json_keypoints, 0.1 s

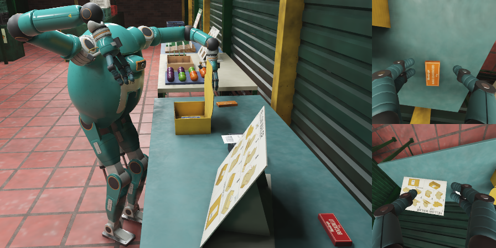R 464 -484 1134, 47 1 -88, -33 93 -17, 67, tips 0 -43 146, 12 41 147, -12 41 147. L 427 347 899, 3 -3 -100, -60 80 -4, 77, tips 0 48 146, 12 -46 146, -12 -46 147. Base. Camera 1156 -1346 1410, -44 82 -37, 88 47 -1
{"right": {"points": [407.6, -485.1, 1240.3, 478.4, -524.9, 1141.8, 449.9, -444.0, 1127.1], "thumb": [0.0, -42.8, 145.5], "index": [11.5, 41.3, 146.7], "middle": [-11.5, 41.4, 146.7]}, "left": {"points": [422.7, 350.2, 1019.1, 397.6, 385.8, 897.3, 455.5, 308.1, 901.2], "thumb": [0.0, 47.6, 145.6], "index": [11.5, -46.5, 146.4], "middle": [-11.5, -46.4, 146.7]}, "base": [0.0, 0.0, 0.000]}

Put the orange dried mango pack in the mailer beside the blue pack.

{"right": {"points": [407.8, -485.2, 1240.3, 478.5, -525.0, 1141.8, 450.0, -443.9, 1127.1], "thumb": [0.0, -42.6, 145.5], "index": [11.5, 41.7, 146.7], "middle": [-11.5, 42.1, 146.5]}, "left": {"points": [471.2, 377.5, 1000.1, 442.2, 414.4, 879.3, 503.1, 338.2, 880.8], "thumb": [0.0, 47.9, 145.6], "index": [11.5, -46.6, 146.3], "middle": [-11.5, -46.6, 146.6]}, "base": [0.0, -0.1, 0.000]}
